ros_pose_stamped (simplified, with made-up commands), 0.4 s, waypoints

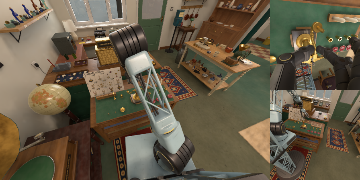R 717 97 223, -4 -34 -94, 18 -93 32, 2, tips 0 -13 175, 30 95 176, 0 12 178, -30 99 175. Base. Head -8 49. Camera 17 192 909, 65 -9 -75, -14 -99 0
pose: {position: {x: 0.7165, y: 0.0973, z: 0.2226}, orientation: {x: 0.982, y: 0.084, z: -0.034, w: 0.168}}
gripper: {position: 0.0017}
thumb: {thumb_x: 0.0000, thumb_y: -0.0130, thumb_z: 0.1754}
index: {index_x: 0.0303, index_y: 0.0945, index_z: 0.1760}
middle: {middle_x: 0.0000, middle_y: 0.0120, middle_z: 0.1779}
ring: {ring_x: -0.0303, ring_y: 0.0995, ring_z: 0.1749}
base: {forward: 0.0000, left: 0.0000, turn_left: 0.000}
head: {pan: -0.140, tilt: 0.854}

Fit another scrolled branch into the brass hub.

pose: {position: {x: 0.7116, y: 0.0963, z: 0.2224}, orientation: {x: 0.981, y: 0.084, z: -0.026, w: 0.171}}
gripper: {position: 0.0000}
thumb: {thumb_x: 0.0000, thumb_y: 0.0103, thumb_z: 0.1637}
index: {index_x: 0.0303, index_y: 0.0944, index_z: 0.1761}
middle: {middle_x: 0.0000, middle_y: -0.0221, middle_z: 0.1579}
ring: {ring_x: -0.0303, ring_y: 0.0993, ring_z: 0.1750}
head: {pan: -0.142, tilt: 0.854}
